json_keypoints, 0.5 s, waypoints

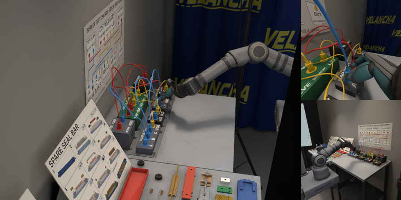R 701 24 70, 71 2 -71, 0 -100 -2, 2, tips 13 30 104, 15 51 105, 5 38 53. Base. Camera 434 1832 969, 16 -88 -44, -98 -19 3
{"arm": {"points": [615.9, 22.2, 155.0, 700.6, 35.3, 70.3, 700.7, 13.1, 69.9], "thumb": [13.1, 29.9, 104.3], "index": [14.6, 51.3, 105.4], "middle": [5.4, 38.2, 52.9]}, "base": [0.0, 0.0, 0.000]}

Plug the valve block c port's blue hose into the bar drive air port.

{"arm": {"points": [615.9, 22.1, 151.3, 700.6, 33.7, 66.5, 700.7, 13.7, 66.2], "thumb": [16.6, 52.0, 95.2], "index": [17.2, 29.5, 95.0], "middle": [5.4, 37.7, 53.5]}, "base": [0.0, -0.2, 0.000]}
